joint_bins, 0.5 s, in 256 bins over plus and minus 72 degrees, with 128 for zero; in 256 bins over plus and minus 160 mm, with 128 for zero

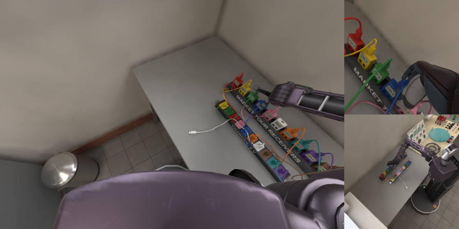R joints 87 75 -122 105 31 -60 108, 447 -428 899, 4 -3 -100, 66 -75 5, 14, tips 14 20 91, 14 58 91, 5 36 62, -9 34 56, -18 33 50. Torso joints 732. Base. Head 0 63. Camera 114 -3 1433, 45 0 -89, 0 -100 0

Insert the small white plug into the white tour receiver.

133 141 125 121 139 178 62 46 128 128 128 128 128 128 128 128 128 128 128 128 128 128 128 128 128 128 128 128 128
